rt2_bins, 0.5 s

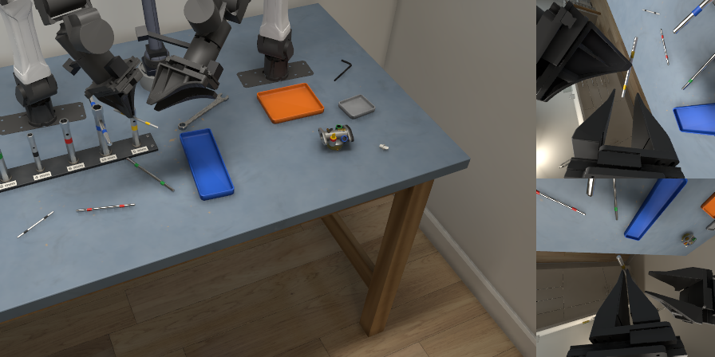R 362 -133 212, 31 49 -81, -63 75 21, 4. L 366 -80 226, 54 -63 -56, -36 43 -83, 31. Camera 1308 -243 977, -65 28 -71, 36 93 4

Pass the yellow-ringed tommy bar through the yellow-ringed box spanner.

0 127 128 128 128 128 128 255 140 118 118 128 127 129 149
